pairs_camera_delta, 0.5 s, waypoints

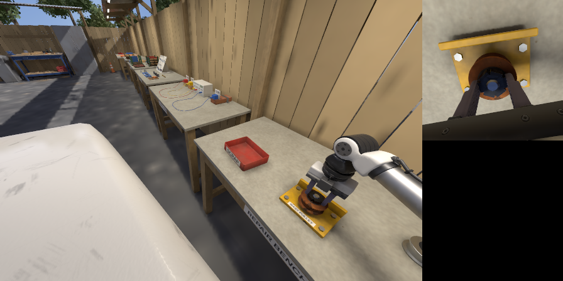R 373 197 498, 0 80 59, 58 48 -65, 44. Base. Camera 538, 0 -81 -59

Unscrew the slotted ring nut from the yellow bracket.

position x=+0 y=-1 z=+1 rotation rx=-0.9 ry=-39.2 rz=-28.9 grip=+12 | base forward=+0 left=+0 turn_left=+0.0
